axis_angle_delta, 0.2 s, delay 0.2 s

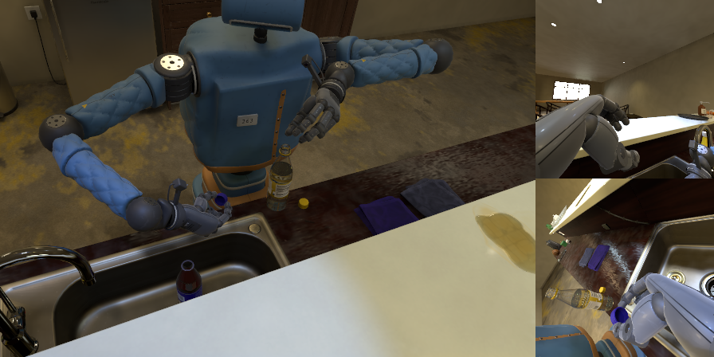R 422 -236 158, -70 64 -30, 68 49 -55, 13, tips 17 26 123, 25 66 125, 6 45 63, -14 43 56. L 470 -80 384, 24 -82 -52, -83 11 -55, 46, tips 17 -16 123, 26 -78 125, 6 -78 124, -13 -40 67. Camera 1040 -462 923, -61 35 -71, 41 91 10

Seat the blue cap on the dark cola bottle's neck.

right position: 1.1 1.5 2.1; rotation: 0.15 0.79 -0.60 16.8; gripper: 0.0; thumb: 0.4 1.5 -0.4; index: -0.1 -1.6 -0.5; middle: 0.0 0.0 0.1; ring: 0.0 0.0 0.0
left position: 0.2 -1.1 -0.6; thumb: 0.0 0.0 0.0; index: 0.0 0.0 0.0; middle: 0.0 0.0 0.0; ring: 0.0 0.0 0.0
